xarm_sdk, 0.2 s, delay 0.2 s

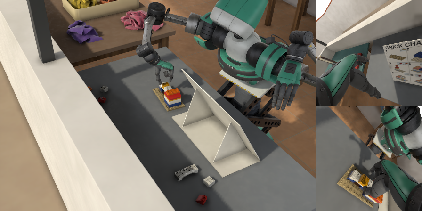R 424 -187 85, 5 16 -99, -98 21 -1, 26, tips 14 19 124, 15 75 125, 7 44 70, -10 41 61, -22 40 55. L 390 423 338, 0 0 -100, -91 -42 0, 96, tips 15 12 123, 21 -106 124, 4 -106 125, -13 -107 122, -28 -104 102. Base. Camera 1432 1006 1189, -49 -60 -63, -78 63 0
right.set_servo_cartesian([424.3, -186.8, 85.3, -179.2, 9.7, -101.8])
right.set_gripper_position(228)
right.move_thumb(14.1, 18.7, 124.1)
right.move_index(14.5, 74.6, 124.9)
right.move_middle(6.7, 44.2, 69.9)
right.move_ring(-9.7, 41.3, 61.3)
right.move_little(-21.7, 39.9, 55.1)
left.set_servo_cartesian([390.1, 422.5, 338.0, -179.9, 0.1, -65.1])
left.set_gripper_position(850)
left.move_thumb(15.1, 12.0, 123.1)
left.move_index(21.1, -105.7, 124.2)
left.move_middle(4.0, -106.2, 125.3)
left.move_ring(-12.5, -106.9, 121.5)
left.move_little(-28.1, -104.4, 102.2)
base.move(0.0, 0.0, 0.0)

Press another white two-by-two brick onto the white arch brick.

right.set_servo_cartesian([440.1, -216.9, 96.1, -179.3, 6.6, -72.1])
right.set_gripper_position(234)
right.move_thumb(14.2, 18.7, 124.1)
right.move_index(14.6, 75.0, 124.8)
right.move_middle(6.0, 43.7, 74.6)
right.move_ring(-9.7, 39.8, 64.8)
right.move_little(-21.0, 39.2, 59.6)
left.set_servo_cartesian([390.1, 422.8, 337.3, -180.0, 0.1, -65.1])
base.move(0.0, -0.2, 0.0)
